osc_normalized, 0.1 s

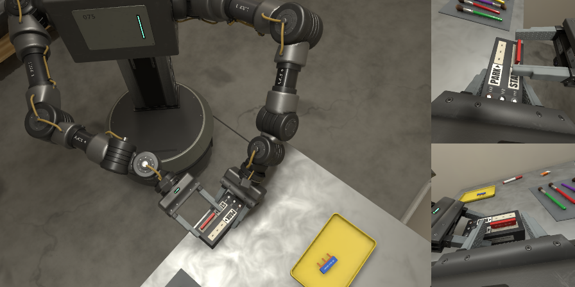R 722 236 56, 67 68 -28, 71 -70 0, 76. L 700 285 19, 55 -55 -62, -71 -71 0, 65. Camera 1009 271 1026, -46 0 -89, 7 100 -3

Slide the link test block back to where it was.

[-0.030, -0.032, 0.059, 0.000, 0.000, 0.000, -0.38, -0.001, 0.000, 0.009, -0.007, -0.010, -0.002, 0.00]
